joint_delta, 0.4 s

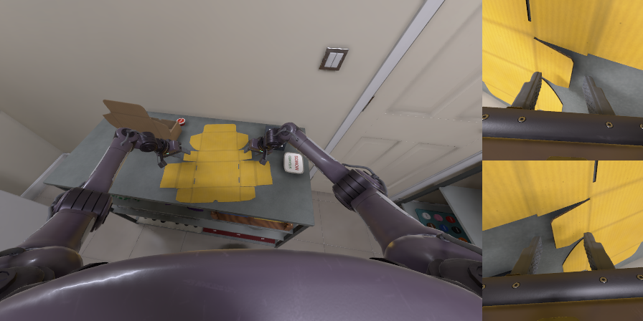R joints 48 19 -53 54 -50 -23 96, 646 -61 39, 33 39 -86, -1 91 41, 55. L joints 41 32 -25 45 -63 -20 70, 640 293 37, 35 -38 -86, -2 91 -41, 55. Torso joints 857. Base. Head -1 55. Camera 129 0 707, 57 -1 -82, -1 -100 0

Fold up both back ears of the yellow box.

R491476506472523527485500 L498479506481504519496500 B500500500 E500500
